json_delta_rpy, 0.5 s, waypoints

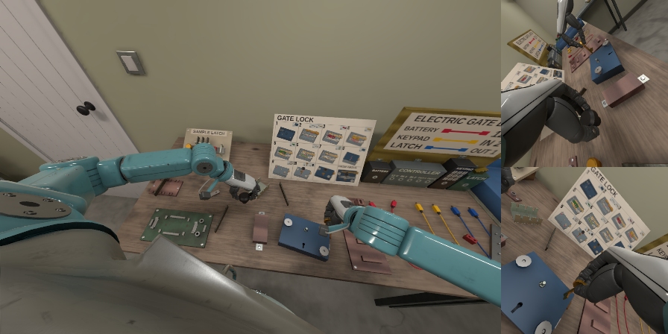R 415 -85 117, 0 0 -100, 97 24 0, 1, tips 15 37 124, 21 52 125, 4 53 126. L 381 197 100, 5 3 -100, -51 86 0, 34, tips 15 -21 124, 21 -69 125, 4 -70 125. Base. Camera 104 35 619, 59 30 -75, 45 -89 0

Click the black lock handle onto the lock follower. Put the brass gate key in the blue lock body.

{"right": {"position": {"x": -72.0, "y": 40.5, "z": -10.8}, "rotation": {"roll": 0.0, "pitch": 0.3, "yaw": -6.4}, "grip": 0.00, "thumb": {"thumb_x": 1.1, "thumb_y": 8.9, "thumb_z": -3.0}, "index": {"index_x": -0.5, "index_y": -6.6, "index_z": -2.0}, "middle": {"middle_x": 0.2, "middle_y": -2.1, "middle_z": -1.8}}, "left": {"position": {"x": -25.6, "y": -82.9, "z": 7.3}, "rotation": {"roll": -1.7, "pitch": 2.5, "yaw": -1.0}, "grip": 0.20, "thumb": {"thumb_x": 0.8, "thumb_y": -10.5, "thumb_z": -1.9}, "index": {"index_x": 0.3, "index_y": 6.5, "index_z": -1.0}, "middle": {"middle_x": 0.3, "middle_y": 3.2, "middle_z": -0.9}}, "base": {"forward": 0.1, "left": -0.3, "turn_left": 0.0}}
